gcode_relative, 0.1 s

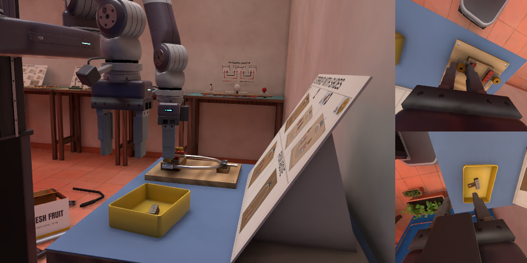R 452 -238 123, 0 0 -100, 99 12 0, 54. L 446 -15 68, 0 0 -100, -34 94 0, 28. Base. Camera 764 -759 267, -31 93 -18, 95 32 3

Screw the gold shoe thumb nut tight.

T2 G91 G1 X0.3 Y-0.4 Z0.1 A0.1 B0.0 C12.0 S27.6
